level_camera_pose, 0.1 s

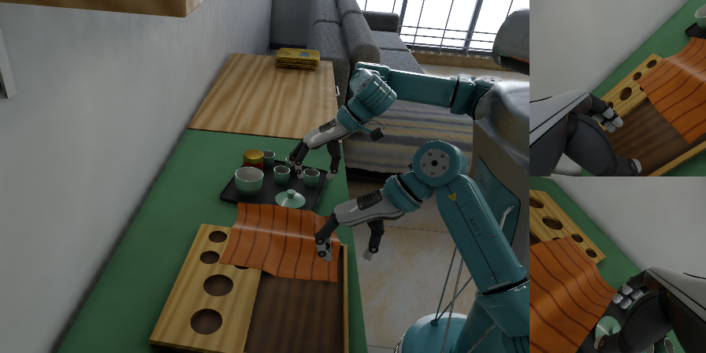R 151 520 871, 0 100 0, -100 0 5, 55, tips 15 14 125, 21 82 125, 4 85 125. L 179 505 581, 1 100 0, 100 -1 -4, 55, tips 15 -14 125, 21 -82 126, 4 -85 125. Base. Camera 659, 3 52 85, 100 -6 0
R538630468500600500400500505055t500500500i500500500m500500500 L545626395501600500600499496055t500500500i500500500m500500500 B500500500

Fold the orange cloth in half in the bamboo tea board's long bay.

R532632467500600500400500506059t500496500i500502500m500499500 L535626405500600500600500494059t500505500i500498500m500501500
